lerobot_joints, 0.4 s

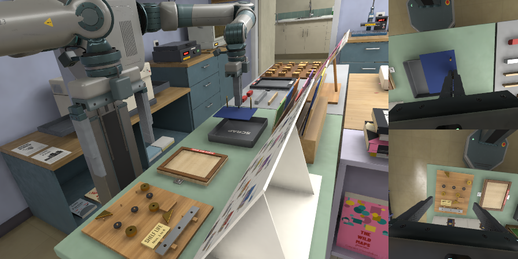R joints 90 66 -89 120 91 -91 53, 504 -370 186, 0 0 -100, 0 100 0, 128. L joints 85 47 -98 123 -100 82 -99, 495 215 92, 0 1 -100, -7 100 1, 4. Torso joints 784. Camera 891 -651 431, -53 73 -42, 83 54 -11
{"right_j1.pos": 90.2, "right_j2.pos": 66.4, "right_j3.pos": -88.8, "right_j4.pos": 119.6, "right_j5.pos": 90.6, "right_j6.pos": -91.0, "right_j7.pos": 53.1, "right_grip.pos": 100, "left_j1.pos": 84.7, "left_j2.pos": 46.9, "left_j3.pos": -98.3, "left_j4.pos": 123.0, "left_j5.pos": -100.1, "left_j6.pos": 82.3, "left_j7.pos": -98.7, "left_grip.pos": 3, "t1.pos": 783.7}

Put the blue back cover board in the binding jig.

{"right_j1.pos": 90.2, "right_j2.pos": 66.5, "right_j3.pos": -88.8, "right_j4.pos": 119.6, "right_j5.pos": 90.6, "right_j6.pos": -91.0, "right_j7.pos": 53.1, "right_grip.pos": 100, "left_j1.pos": 83.7, "left_j2.pos": 30.5, "left_j3.pos": -96.6, "left_j4.pos": 118.9, "left_j5.pos": -99.5, "left_j6.pos": 84.3, "left_j7.pos": -87.2, "left_grip.pos": 0, "t1.pos": 783.8}
